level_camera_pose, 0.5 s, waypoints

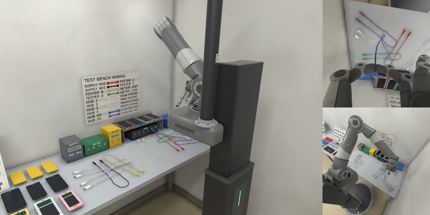R 216 444 1539, -10 98 15, -68 4 -74, 0, tips 0 -14 158, 30 116 164, 0 7 160, -30 117 164. Base. Camera 721, 0 30 96, 100 -1 0
R554611635490598515432504426000t500500500i500500500m500500500r500500500 B500500500

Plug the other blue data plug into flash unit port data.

R549653656489597521428507431000t500503499i500504496m500496497
